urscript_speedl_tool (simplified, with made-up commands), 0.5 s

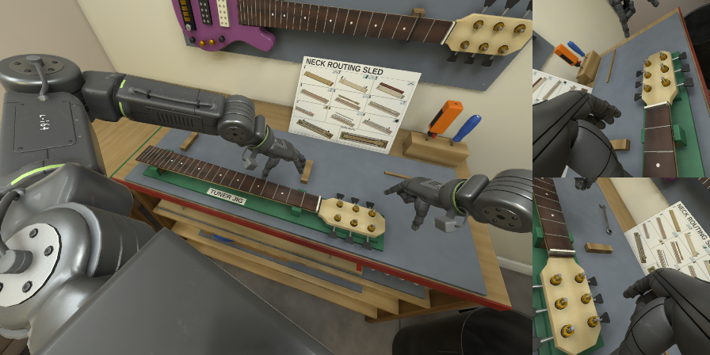R 314 435 247, 0 100 0, -30 0 95, 60, tips 13 -10 103, 13 87 104, 5 36 62, -8 34 55, -18 33 50. L 42 428 345, 0 100 0, -97 0 -23, 81, tips 12 10 103, 17 -89 104, 3 -90 105, -10 -90 102, -23 -88 86. Base. Head 33 52. Camera 617, 0 79 61, 100 0 0

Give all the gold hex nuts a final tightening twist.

halt
